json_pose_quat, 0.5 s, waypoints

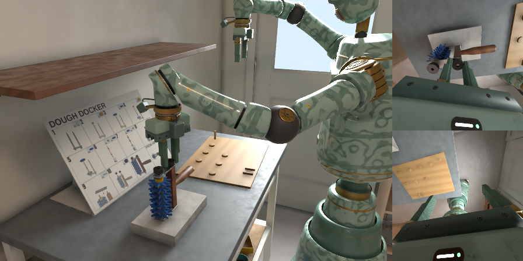R 495 -120 361, 0 0 -100, 0 -100 0, 110. L 519 540 179, 0 0 -100, -44 -90 0, 25. Base. Camera 179 1216 552, 34 -87 -36, -93 -36 -1
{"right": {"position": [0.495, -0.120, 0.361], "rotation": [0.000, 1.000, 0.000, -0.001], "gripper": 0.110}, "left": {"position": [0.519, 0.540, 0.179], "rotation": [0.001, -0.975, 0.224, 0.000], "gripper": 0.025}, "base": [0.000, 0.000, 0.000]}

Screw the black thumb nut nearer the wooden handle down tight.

{"left": {"position": [0.519, 0.540, 0.180], "rotation": [0.002, -0.975, 0.223, 0.000], "gripper": 0.040}}
